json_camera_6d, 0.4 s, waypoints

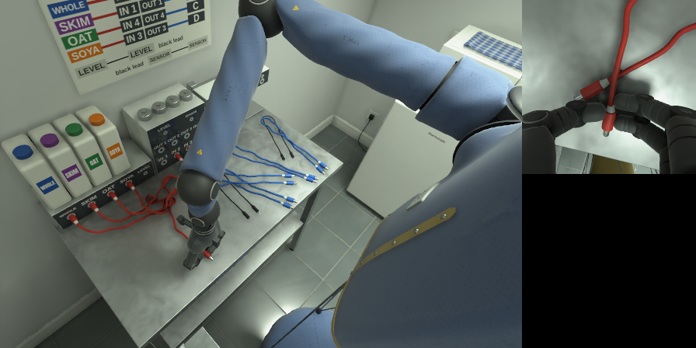R -179 246 933, -16 60 78, 51 -63 59, 8, tips 0 -15 157, 15 15 159, -15 16 159. Base. Camera 898, 10 -63 -77
{"arm": {"position": [-0.179, 0.246, 0.933], "rotation": [-0.842, -0.496, 0.209, 0.515, -0.626, 0.585], "gripper": 0.008, "thumb": [0.000, -0.015, 0.157], "index": [0.015, 0.015, 0.159], "middle": [-0.015, 0.016, 0.159]}, "base": [0.000, 0.000, 0.000]}

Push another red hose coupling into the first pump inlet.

{"arm": {"position": [-0.187, 0.184, 0.909], "rotation": [-0.577, -0.590, 0.565, 0.815, -0.367, 0.448], "gripper": 0.000, "thumb": [0.000, -0.007, 0.153], "index": [0.015, 0.008, 0.155], "middle": [-0.015, 0.008, 0.155]}, "base": [0.000, 0.000, 0.000]}
